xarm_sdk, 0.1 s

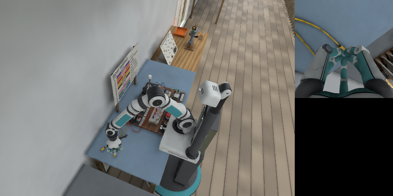R 474 313 865, -11 14 -98, 9 99 13, 11, tips 0 -15 143, 12 -4 142, 7 10 142, -7 10 142, -11 -4 142. Base. Camera 70 810 2196, 21 -62 -76, -93 -37 4
arm.set_servo_cartesian([473.8, 313.2, 865.0, 172.2, -6.9, 175.9])
arm.set_gripper_position(58)
arm.move_thumb(0.0, -14.6, 143.1)
arm.move_index(11.7, -4.1, 142.1)
arm.move_middle(7.3, 10.4, 142.0)
arm.move_ring(-7.3, 10.3, 142.1)
arm.move_little(-11.2, -3.7, 142.3)
base.move(0.0, 0.0, 0.0)

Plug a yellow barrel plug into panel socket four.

arm.set_servo_cartesian([474.2, 310.6, 863.4, 171.1, -10.7, 163.8])
arm.set_gripper_position(144)
arm.move_thumb(0.0, -21.7, 146.3)
arm.move_index(20.7, -6.8, 146.5)
arm.move_middle(12.5, 17.2, 146.4)
arm.move_ring(-12.5, 17.5, 146.5)
arm.move_little(-20.3, -6.7, 146.7)
base.move(-0.1, 0.0, 0.0)
